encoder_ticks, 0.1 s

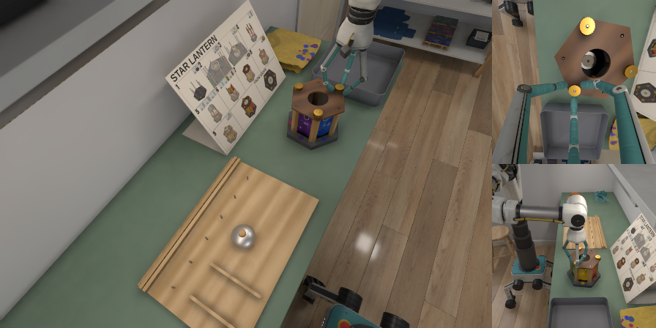R joints 38 91 -42 90 -90 85 -152, 414 -558 153, 0 0 -100, 88 -48 0, 31, tips 0 -22 199, 19 11 200, -19 11 200. Torso joints 372. Base. Camera 312 67 706, 33 -41 -85, -86 -51 -8
2480,3078,1574,3076,1027,3011,323,31,0,-22,199,19,11,200,-19,11,200,372,0,0,2048

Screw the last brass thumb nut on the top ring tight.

2478,3075,1577,3076,1023,3015,157,31,0,-22,199,19,11,200,-19,11,199,372,0,0,2048
